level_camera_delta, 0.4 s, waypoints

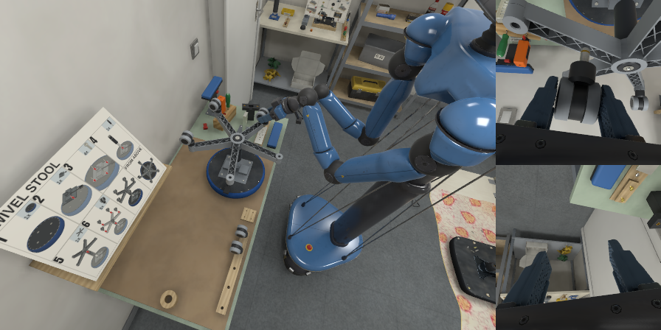R 377 867 1051, -11 82 56, -98 0 -20, 72. L 123 715 768, -64 72 27, -45 -6 -89, 50. Base. Camera 1129, 6 82 57, 100 -7 0

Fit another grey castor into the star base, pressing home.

R500500500 L520520589506498498490 B500500500
